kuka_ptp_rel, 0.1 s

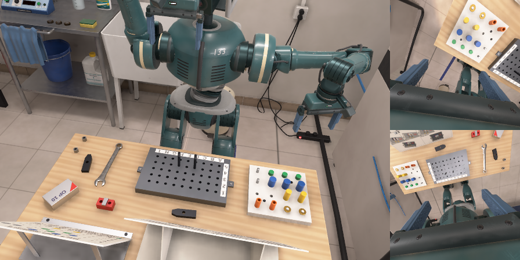R joints 161 9 -122 69 -22 106 -130, 349 -47 507, 0 0 -100, 0 -100 0, 110. L joints 18 97 5 121 -71 107 -129, 300 396 250, -3 1 -100, 29 -96 -2, 110. Torso joints 420. Base. Camera 1059 107 874, -72 -9 -68, -16 99 5

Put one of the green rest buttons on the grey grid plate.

R: PTP_REL {A1 0.01, A2 -0.01, A3 0.00, A4 0.06, A5 0.01, A6 -0.05, A7 0.03}
L: PTP_REL {A1 3.23, A2 -6.19, A3 -4.20, A4 1.87, A5 -4.62, A6 2.31, A7 0.47}
